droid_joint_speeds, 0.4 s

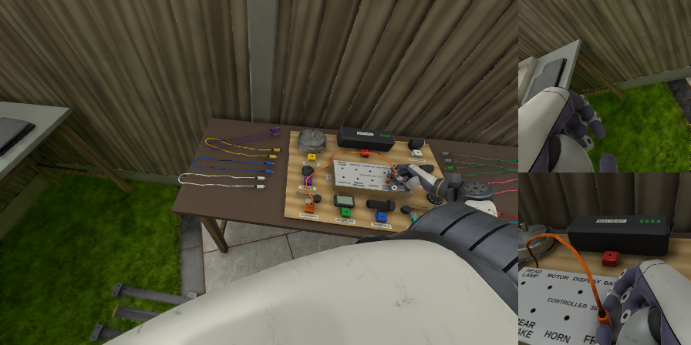R joints -30 33 52 77 100 -63 -22, 305 -608 862, 40 58 -71, 85 -52 6, 7, tips 16 32 106, 18 61 108, 6 46 62, -10 43 55, -22 42 50. L joints -19 63 51 125 73 -92 12, 390 469 1137, 0 0 -100, -100 1 0, 10, tips 17 -29 107, 18 -65 108, 6 -43 74, -10 -40 66, -21 -40 59. Torso joints 773. Base. Head -22 55. Camera 117 -27 1474, 53 -22 -82, -38 -93 0

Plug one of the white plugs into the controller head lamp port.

[-0.02, 0.00, 0.02, 0.01, 0.01, -0.01, 0.01, 0.92, 0.002, 0.002, -0.001, -0.003, 0.002, 0.000, 0.000, -0.002, 0.019, 0.000, -0.007, 0.015, 0.000, -0.006, 0.015, 0.00, 0.00, 0.00, 0.00, 0.00, 0.00, 0.00, 0.90, 0.000, 0.000, 0.000, 0.000, 0.000, 0.000, 0.000, 0.000, 0.000, 0.000, 0.000, 0.000, 0.000, 0.000, 0.000, 0.000, 0.000, 0.000, 0.000, 0.00, 0.00]
